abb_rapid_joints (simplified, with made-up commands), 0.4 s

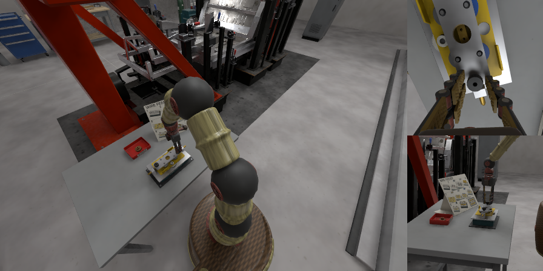R joints 9 13 34 95 0 38 -90, 558 -84 129, 0 0 -100, 99 -16 0, 36. Torso joints 257. Base. Camera 35 140 924, 47 -42 -77, -66 -75 0
MoveAbsJ [9.0,12.8,34.2,94.7,-0.4,38.2,-89.5], v10, fine, tool0;
g_MoveTo 36.4;
Set_torso [256.9];
Set_base [0.0,0.0,0.0];

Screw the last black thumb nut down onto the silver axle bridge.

MoveAbsJ [9.2,12.7,34.3,94.8,0.1,38.0,-143.5], v10, fine, tool0;
g_MoveTo 18.4;
